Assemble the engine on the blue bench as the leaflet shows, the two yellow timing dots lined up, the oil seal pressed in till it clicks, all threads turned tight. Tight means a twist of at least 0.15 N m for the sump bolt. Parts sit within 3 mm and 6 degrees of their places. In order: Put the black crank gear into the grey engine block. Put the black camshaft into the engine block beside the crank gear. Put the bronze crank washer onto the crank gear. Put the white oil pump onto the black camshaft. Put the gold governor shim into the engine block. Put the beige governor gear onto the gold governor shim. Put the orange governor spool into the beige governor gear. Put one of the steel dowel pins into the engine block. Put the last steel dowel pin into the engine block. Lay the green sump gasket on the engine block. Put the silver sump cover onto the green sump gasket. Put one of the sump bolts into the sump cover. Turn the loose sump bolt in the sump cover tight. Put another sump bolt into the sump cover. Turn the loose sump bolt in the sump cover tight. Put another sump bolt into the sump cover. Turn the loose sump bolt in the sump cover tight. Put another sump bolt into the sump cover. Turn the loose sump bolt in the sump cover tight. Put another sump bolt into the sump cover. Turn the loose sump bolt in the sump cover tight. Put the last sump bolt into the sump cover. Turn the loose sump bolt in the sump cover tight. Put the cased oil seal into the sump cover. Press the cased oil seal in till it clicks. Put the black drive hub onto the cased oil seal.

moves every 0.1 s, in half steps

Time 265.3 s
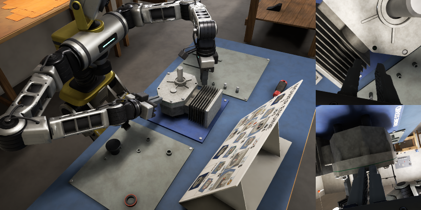C543 R488661434561537569425500566005e388626370 L533659454500600500487500599024e526616525

L564522547500404500500
L564522547500404500500
L564522547500402500500
L564522547500402500500
L561526544500408500500
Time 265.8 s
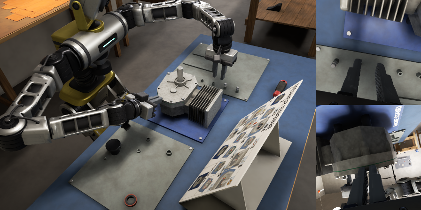C543 R488661434561537569425500566005e388626370 L551665467500600500413500550024e528619535

L554534539499420498500
L539538529499442498500e502510516
L521538515500468500500
L508528506500486500500
hold
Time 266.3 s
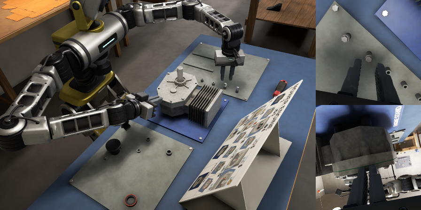C543 R488661434561537570425500566005e388626370 L559674474500600500400500506024e528622539

hold
L500502500
L499514498
L499526496
L499526496
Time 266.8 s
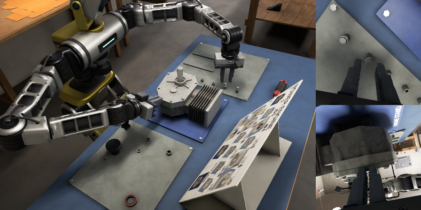C543 R488661434561537569425500566005e388626370 L559677473500600500400500506024e528624538

L499520498498500501500
L500512500
hold
hold
L501500502500500500476
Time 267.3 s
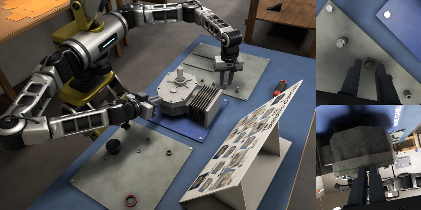C543 R488661434561537569425500566005e388626370 L559680473500600500400500506024e528625539

hold
L502500499
hold
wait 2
L500498500
L500480500
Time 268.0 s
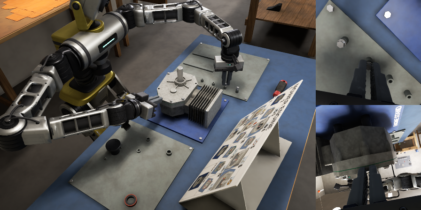C543 R488661434561537570425500566005e388626370 L559680473500600500400500506009e528625538

L500456500
L496434499500492500500
L491424496500478500500
L478436487500446500500
L464456481500416500500
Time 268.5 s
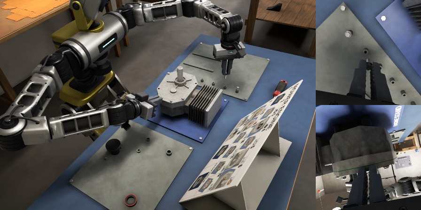C543 R488661434561537569425500566005e389626370 L557664471500600499401500485009e528618538

L458472476500404500500
L458480476500400500500
L456484476501398502500e496478485
L456484476501398502500e496482485
L456482476500400500500e496484485
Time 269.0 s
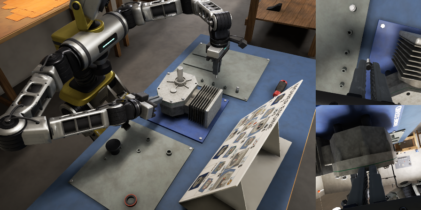C543 R488661434561537570425500566005e389626370 L545658465500600500453500412009e527613534

L456484476500400500500e495484483
L458482476500398500500e493482483
L458482476500398500500e493480481
L456482476500398500500
L456482476498400501500
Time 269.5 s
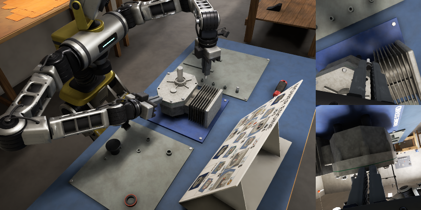C543 R488661434561537570425500566005e389625370 L533653458501600501544500410009e525608529

L459484478498402501500
L463488479500410500500
L473502484501434502500
L483514492501460502500
L493512498500480500500
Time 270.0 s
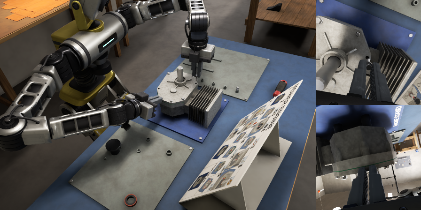C543 R488661434561537570425500566005e389625370 L524652453500600501591500458009e524605525

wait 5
L502500501
hold
L502500501
hold
hold
L500510500498500501500
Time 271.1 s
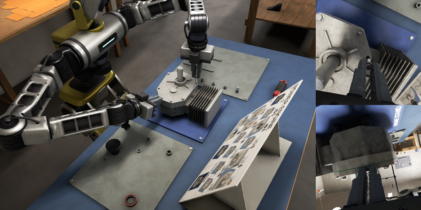C543 R488661434561537570425500566005e389625370 L524652453500600501592500461009e524605525

L498520501
L499524502
L500524500
L500522500
L500518500
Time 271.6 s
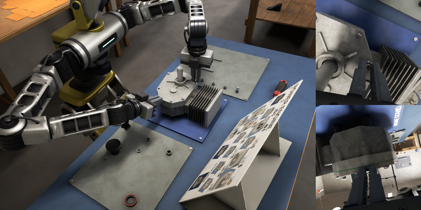C543 R488661434561537570425500566005e389625370 L524658453500600500592500461009e525608525

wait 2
L502502501
hold
L502502501500508500500
L502502501500548500500
L502502501500592500500
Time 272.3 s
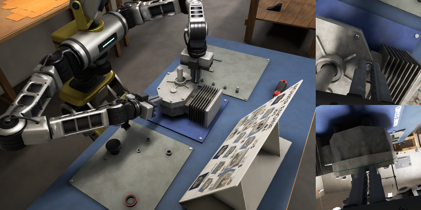C543 R488661434561537570425500566005e389625370 L524659453500600500585500447009e525609525

L502502501500612500500
L502502501500616500500
L502502501500616500500
L502502501500616500500
L502502501500618500500
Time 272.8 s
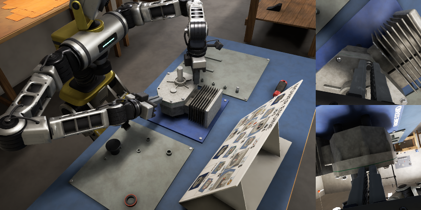C543 R488661434561537569425500566005e389625370 L524659453500600500495500400009e526612525

L502502501500618500500
L502502501500616500500
L502502501500616500500
L502502501500616500500
L502502501500616500500
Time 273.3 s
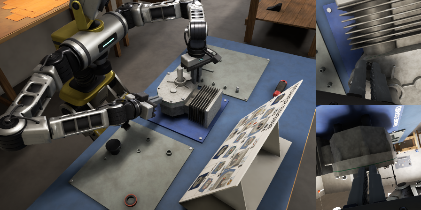C543 R488661434561537570425500566005e389625370 L524659453500600500409500459009e526614525

L502502501500618500500e500502500
L502502501498618501500
L502502501498616501500
L502502501499616498500
L502502501499618498500
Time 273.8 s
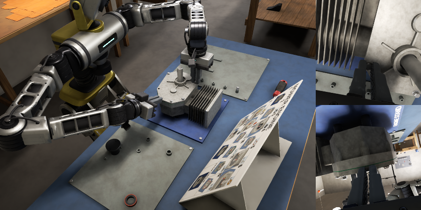C543 R488661434561537570425500566005e389626370 L524659453500600499422500562009e526616525

L502502501500618500500
L502502501500616500500
L502502501499616498500
L502502501499616498500
L502502501500616500500
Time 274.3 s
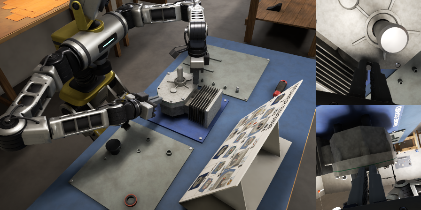C543 R488661434561537570425500566005e389626370 L524659453500600499520501598009e526618525

L502502501500618500500
L502500501499618498500
L502500501499616498500
L502500501500608500500
L502500501500568500500
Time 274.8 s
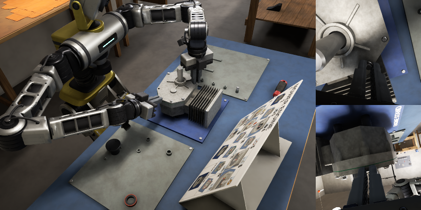C543 R488661434561537570425500566005e389626370 L524659453499600500595501530009e526619524

L502500501499526498500
hold
hold
L502500501500498500510
L502500501500498500507
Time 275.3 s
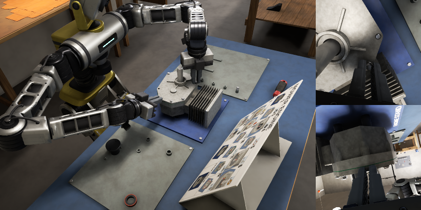C543 R488661434561537570425500566005e389626370 L524659453500600499598500518019e526619524

hold
hold
L500500500500494500500
L500500500500468500500
L500500500500436500500
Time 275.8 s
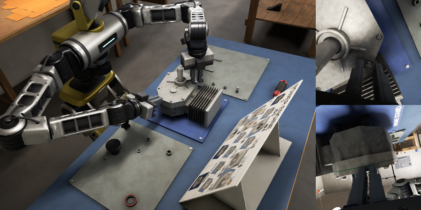C543 R488661434561537570425500566005e389626370 L524659453500600500596500529016e526619524

L500500500500408500500e499488504
L500500500500390500500
L501500502500382500500
L500500500501380502500
L500500500501380502500
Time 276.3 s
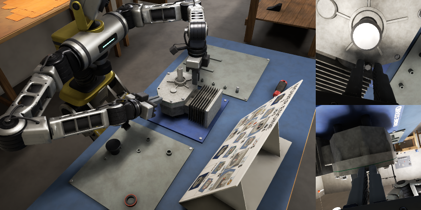C543 R488661434561537570425500566005e388626370 L524659453500600500528500596016e526617524

L500500500500380500500
L502500501500380500500
L502500501500380500500
L500500500500380500500
L500500500500380500500
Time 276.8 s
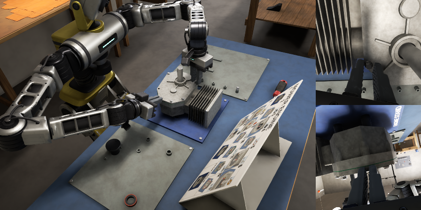C543 R488661434561537570425500566005e388626370 L524659453500600500425500567016e526616525

L500500500500380500500
L501500502500380500500
L501500502500380500500
L502500499500380500500e498486501
L502500499500380500500
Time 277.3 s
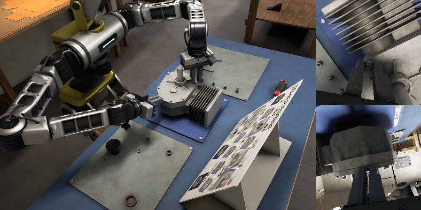C543 R488661434561537570425500566005e388626370 L524659453500600500408500461016e526614525

L500500500500380500500
L500500500500380500500
L501500502500380500500
L501500502500380500500
L500500500500380500500
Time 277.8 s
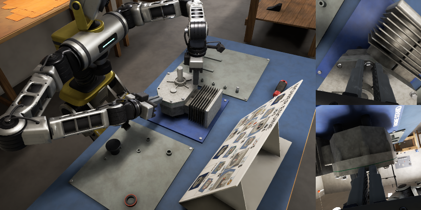C543 R488661434561537570425500566005e389626370 L524659453500600500495500400016e526612525

L500500500500380500500
L500500500500388500500
L501500502500430500500
L502500501500474500500
hold
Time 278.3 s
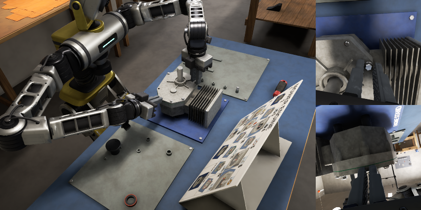C543 R488661434561537570425500566005e389626370 L524659453500600500566500425016e525610525

L500500500
L500502500500502500484
hold
hold
hold
L500500500500506500500
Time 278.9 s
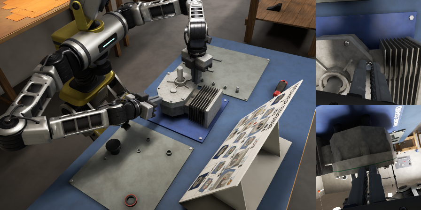C543 R488661434561537569425500566005e389626370 L524659453500600500565500424009e525610525

L500500500500532500500
L500500500498564501500
L500500500500592500500
L500500500500610500500
L501500502500618500500e501502502
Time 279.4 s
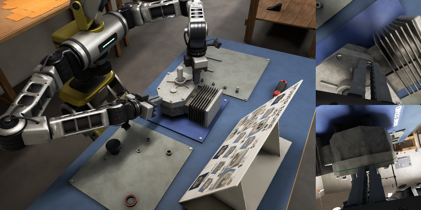C543 R488661434561537570425500566005e388626370 L524659453500600500506500400009e526612525

L501500502500620500500
L501500502500620500500
L501500502500620500500
L501500502500620500500
L501502502500620500500
